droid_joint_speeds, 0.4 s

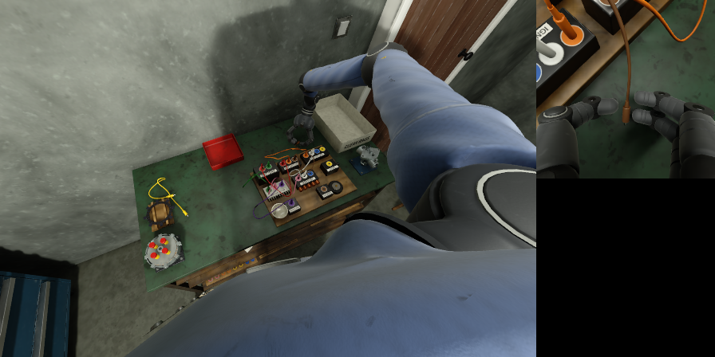R joints 76 39 -122 49 -62 40 63, 779 -506 836, -28 33 -90, 75 66 1, 22, tips 0 -23 158, 15 22 160, -15 21 160. Torso joints 942. Base. Head -24 58. Camera 121 -37 1743, 48 -21 -85, -40 -92 0

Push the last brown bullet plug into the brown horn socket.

[0.00, 0.00, 0.00, 0.00, 0.00, 0.00, 0.00, 0.92, 0.000, 0.013, 0.000, 0.000, -0.013, 0.000, 0.000, -0.012, 0.000, 0.000, 0.000, 0.000, 0.000, 0.00, 0.00]
